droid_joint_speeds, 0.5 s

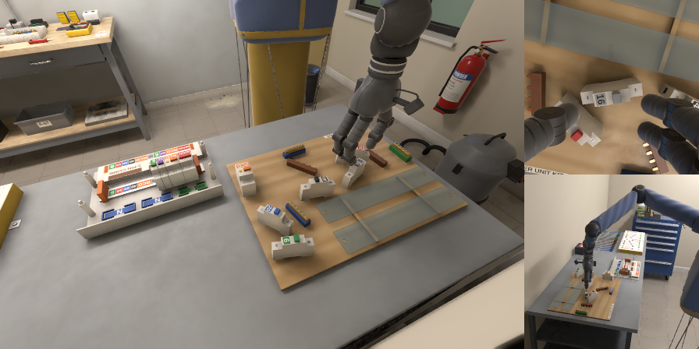R joints 107 6 -119 93 -62 14 -123, 759 108 973, 1 0 -100, 50 -87 0, 60, tips 0 -44 177, 15 39 178, -15 38 178. Torso joints 765. Base. Camera 1186 -134 1337, -70 1 -71, 5 100 -3

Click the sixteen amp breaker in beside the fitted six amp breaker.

[-0.06, -0.01, -0.03, -0.02, 0.03, -0.04, -0.01, 0.66, 0.000, 0.022, -0.003, 0.000, -0.011, -0.002, 0.000, -0.010, -0.001, 0.000, 0.000, 0.000, 0.000]
